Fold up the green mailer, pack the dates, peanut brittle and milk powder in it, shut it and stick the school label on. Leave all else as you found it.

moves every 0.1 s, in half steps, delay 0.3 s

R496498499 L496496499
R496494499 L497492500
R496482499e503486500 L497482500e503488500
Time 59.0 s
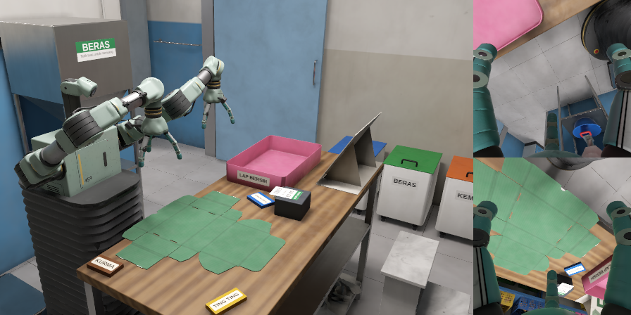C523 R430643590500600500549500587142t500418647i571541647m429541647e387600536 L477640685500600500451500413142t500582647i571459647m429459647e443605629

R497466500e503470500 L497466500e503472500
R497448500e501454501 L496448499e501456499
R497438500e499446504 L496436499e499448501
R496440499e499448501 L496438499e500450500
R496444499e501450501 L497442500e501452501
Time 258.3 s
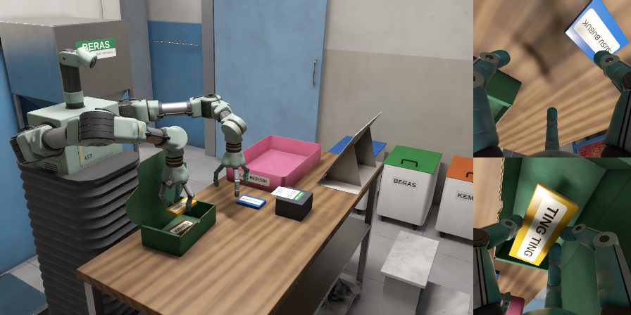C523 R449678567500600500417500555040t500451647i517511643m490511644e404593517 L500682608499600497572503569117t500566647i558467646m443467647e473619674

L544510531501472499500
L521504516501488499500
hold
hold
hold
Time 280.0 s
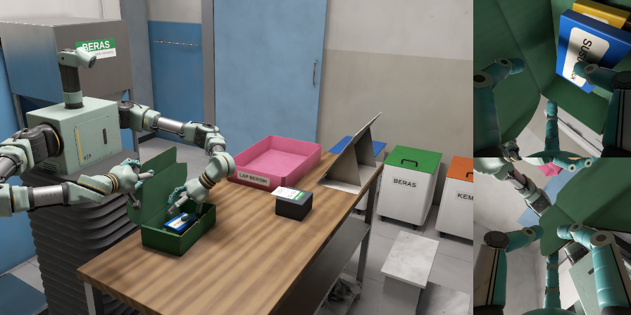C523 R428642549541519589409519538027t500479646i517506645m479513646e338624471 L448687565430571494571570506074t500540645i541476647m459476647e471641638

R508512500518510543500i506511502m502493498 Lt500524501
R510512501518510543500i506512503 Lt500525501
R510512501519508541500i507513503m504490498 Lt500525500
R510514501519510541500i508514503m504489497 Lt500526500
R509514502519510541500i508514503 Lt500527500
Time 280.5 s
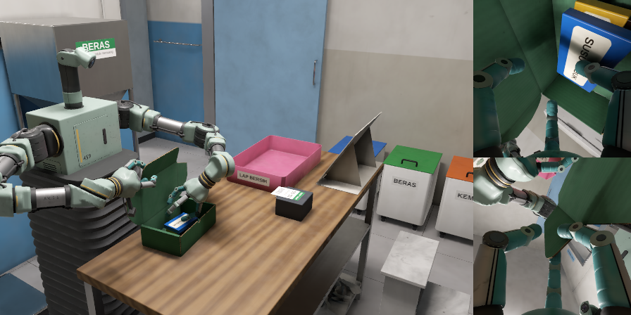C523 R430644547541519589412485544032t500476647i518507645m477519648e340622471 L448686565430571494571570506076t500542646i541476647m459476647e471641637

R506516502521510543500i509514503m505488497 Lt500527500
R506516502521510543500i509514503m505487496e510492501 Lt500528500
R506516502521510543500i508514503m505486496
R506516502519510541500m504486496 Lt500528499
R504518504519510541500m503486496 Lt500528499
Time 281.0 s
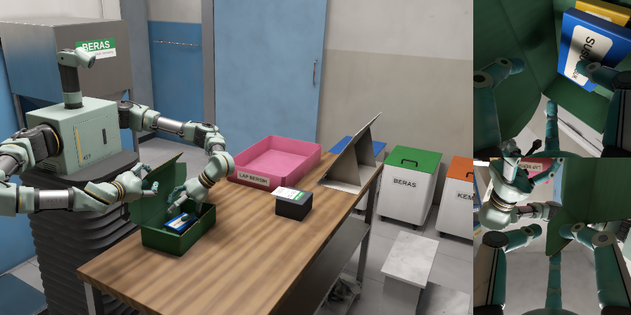C523 R432647546541519589425452545033t500476647i519510646m479518648e342621471 L448686565430571494571570506076t500543646i541476647m459476647e471640638

R503516505519510541500m502486496 Lt500529499
R502516507518512543500m502487497 Lt500529499
R500516508518512543500i502510501m502488497
R499518510518512543500m502489498 Lt500529498
R498518509519510541500i500510500
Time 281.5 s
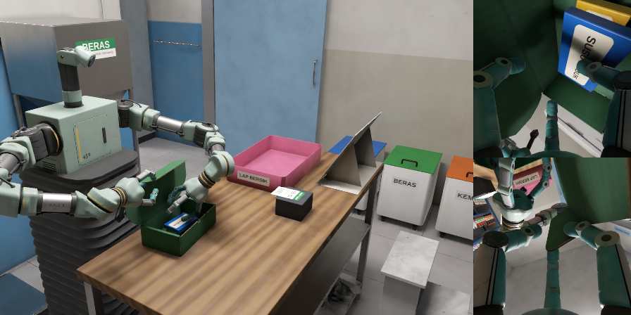C523 R433651545540519590448425539034t500476647i524513648m480512646e345620472 L447686565430571494571570506077t500544646i541476647m459476647e471640637

R498518509519510541500i499509500m501490498
R499514507518510537500t500497500i501511500m498492498
R499504499507506517500m497493498
R497490489495500493500t500496500i501511499m498496498
R491480474486496477500t500492500i506509498m494509501
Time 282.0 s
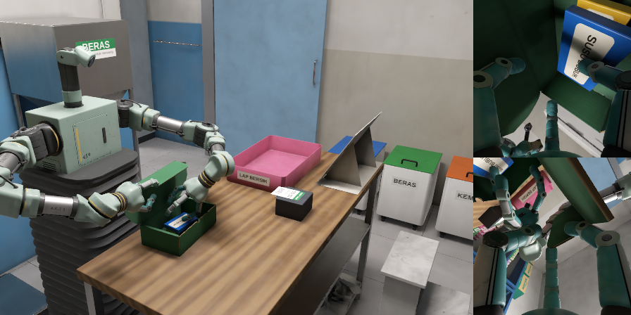C523 R432655545540519590477407530034t500476647i524513648m480510646e346619472 L447686565430571494571570506078t500546645i541476647m459476647e471640638

R485476460482496476500i505499499m494512502 L500518503t500527500
R474472442477496487500t500496500i503494500m495510502e460462499
R463470430476498500500i500492500
R470478446482498505500
R484488473m499501500
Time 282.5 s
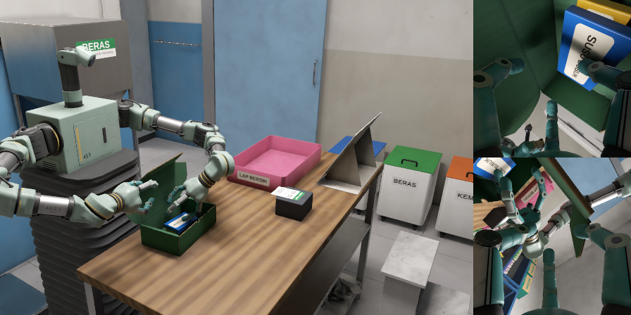C523 R431654541541521589475409533051t500467647i529525646m473511646e342618472 L447685565430571494571570506078t500545645i541476647m459476647e471640637

hold
Ri500499500
hold
hold
hold
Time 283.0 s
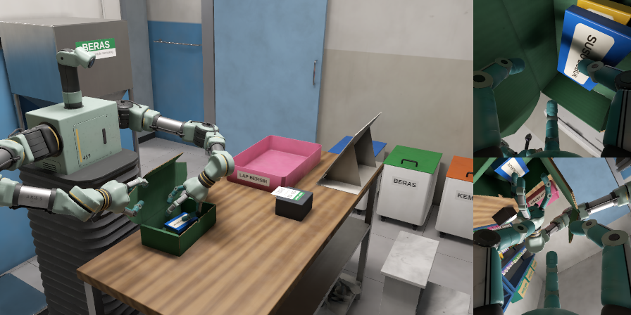C523 R425650531540531586475413543052t500466647i529518647m471516647e335611472 L447685565430571494571570506078t500545645i541476647m459476647e471640637

R503498503
hold
Lt500527500
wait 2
R499494499491494489500t500505500i493496500m505498500 L498490506500502503500t500501502i493504500m507504500
R496490496480486480500i491495500 L501464511t500493502i490506500m510506500
R493486493474482472500t500505500i496497500 L517442532500494503500t500491501i490506500m510506500
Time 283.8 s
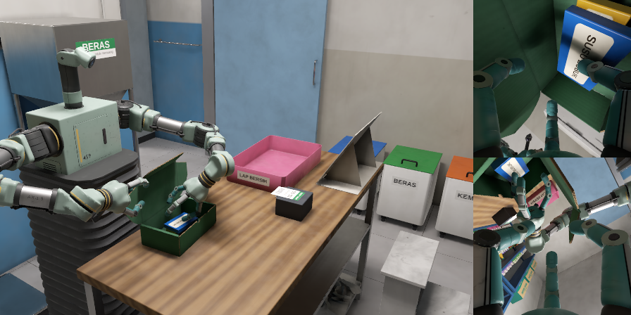C523 R426650531540531587475413542052t500466647i530517647m470516647e336611472 L448685565430571494571570506078t500545645i541476647m459476647e471640637

R491484495473480470500t500505500i496498500m504498500 L536432556500482500500t500488499i490506500m511506500
R487484496474480469500t500505500m504497500 L551434575496472496500t500486499i490506500m511506500
R490484496473480470500t500502499i497498499m503498499 L553442579493470493500t500492500i495503500m505503500
R491486495474480472500t500505498i492495497m507496497 L554452575485474487500t500495499i494503498m505503498
R493486493474480472500t500502499i498499499m502499499 L549460571479478479500t500497500i497502500m503502500
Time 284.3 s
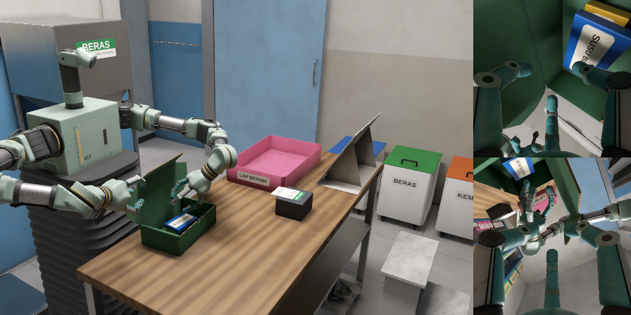C523 R425649529536536586458424550039t500473647i523513647m475514647e335610472 L451678569430571492570571509055t500536647i530482647m470482647e473636643

R491486492474480472500t500504499i495497498m505497498 L548466569474480472500t500496499i496502499m504503499
R490486494474480472500t500507498i493496497m508496497 L545470570473480470500t500492498i491505497m509505497
R488486495473480470500i491495496m509495496e500486503 L547470571473480470500t500499500i499501500m501501500
R488486495474478469500t500496502i506504503m495503503e500486503 L547470571473480470500t500496499i495503498m505503498
R490486494473480470500t500493503e497486503 L544470568473482470500t500503501i504498502m497498502
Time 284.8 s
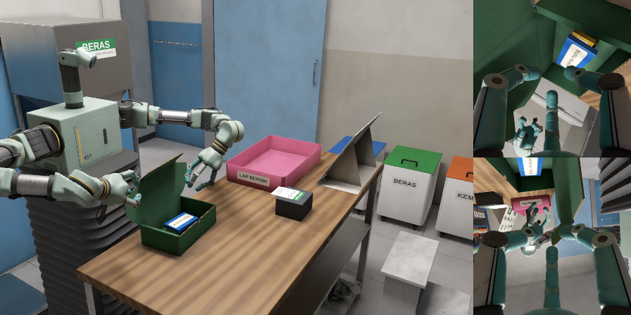C523 R423646527532546583435447555026t500478645i517510645m481511645e334608472 L463668585443576469576563515035t500526646i522487646m478487646e474632670

R490486494474480472500e497488503 L536472564474486472500t500498499i497502499m503502499
R490486494474480472500i504502501e497488503 L509474551484502473500t500502501i503498502m497498502
R490486494476480470500 L480478538493518472500
R490486494476480470500 L459478528500530470500
R488488492474480472500 L453478525500534470500
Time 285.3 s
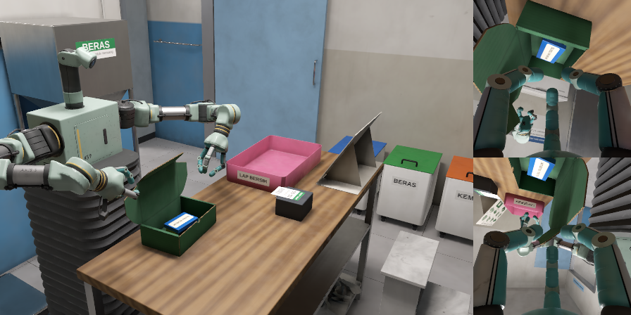C523 R421644525531555577417476551030t500477646i519511646m480512646e332605473 L474661600468578446587547515027t500523645i519489645m482490645e466632695

R487490494473482473500 L453478525501534472500
R486494501472486480500 L453478528501534472500
R481504515470494495500 L453478528501534472500
R475516528467504510500 L453478528501536472500
R472524537466512518500 L455478527500536470500
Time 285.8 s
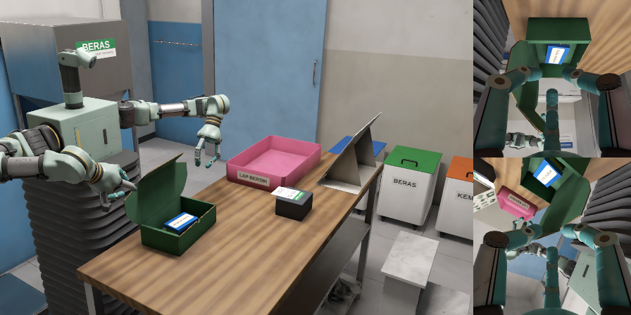C523 R419642523533563571408504539032t500476647i521512647m479512647e329603473 L468657607475582449596526496031t500524646i520488647m480488647e463628702

R471526539464516522500 L453480528500534470500
R471526539464516522500e530436521 L453478528500534470500
R472526537466516520500e535434523 L455480527501532474500
R480518525477510514500e527450518 L470484519500522482500
hold
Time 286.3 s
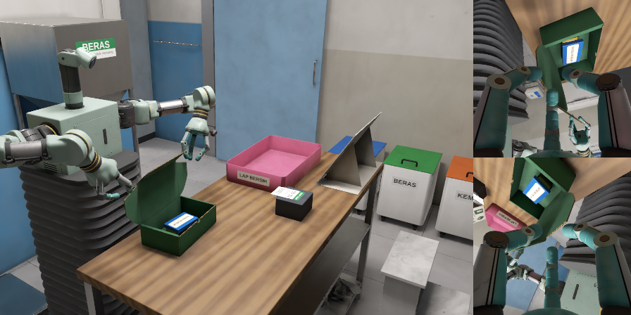C523 R414646528530580552408509539032t500476647i521512647m479512647e329596475 L458653614482587455595504470031t500524646i520488647m480488647e461623706

hold
hold
hold
hold
R496496502 L494498500
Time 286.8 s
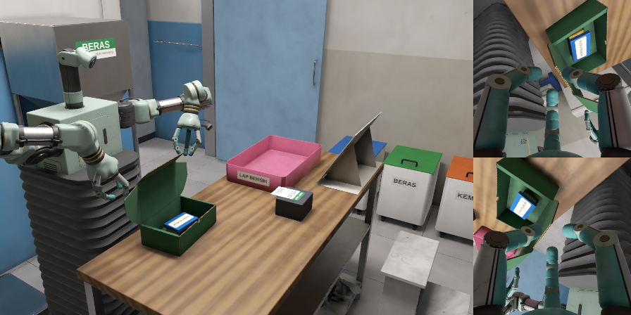C523 R410650533525590536411507544032t500476647i521512647m479512647e333587479 L452650617487590457589492456031t500524646i520488647m480488647e459621708

R494496500
L496498499
hold
hold
hold
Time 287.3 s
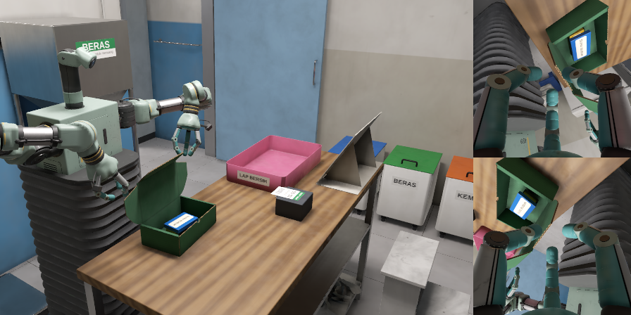C523 R410650532525590536411507544032t500476647i521512647m479512647e333587479 L452650617487590457589492456031t500524646i520488647m480488647e459621708

R507522507 L495522488501500501500
R516546515500500503500 L493546475502500504500
R522564520502500504500 L491564462503500505500
R522562520503500505500 L494562462503500505500
R515542513 L494542476
L495518490
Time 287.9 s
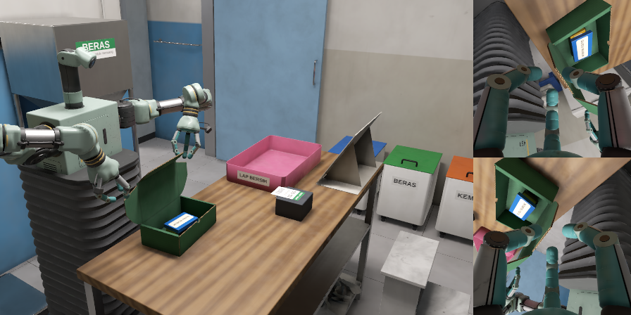C523 R411654533525590536411507544032t500476647i521512647m479512647e336588478 L451654615486590458589493456031t500524646i520488647m480488647e461622706

hold
Rt500504500i496498500m504498500 Lt500497500i497502500m504502500
R496498502t500505500m504497500 Lt500496500i496503500
Rt500505500i496497500m505497500 Lt500496500i496503500m505503500
Rt500505500i496497500m505497500 Lt500496500i496503500m505503500
